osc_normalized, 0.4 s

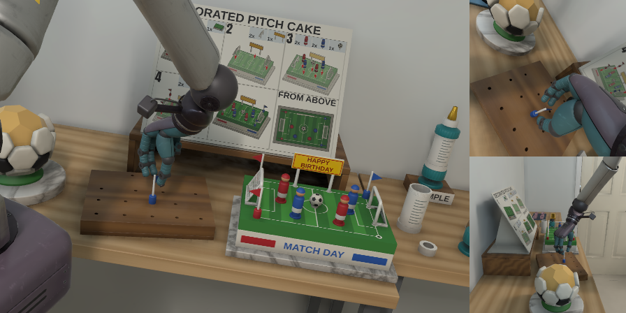R 540 4 92, -3 2 -100, 55 83 0, 27, tips 15 26 124, 24 67 126, 6 68 125, -9 40 66, -21 39 59. Camera -269 -376 540, 88 25 -40, 34 -93 15

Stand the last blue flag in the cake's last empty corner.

[0.006, 0.003, -0.186, 0.000, 0.000, 0.000, 0.70, 0.001, 0.030, 0.000, 0.000, -0.038, 0.001, 0.000, -0.030, 0.000, 0.000, 0.000, 0.000, 0.000, 0.000, 0.000]
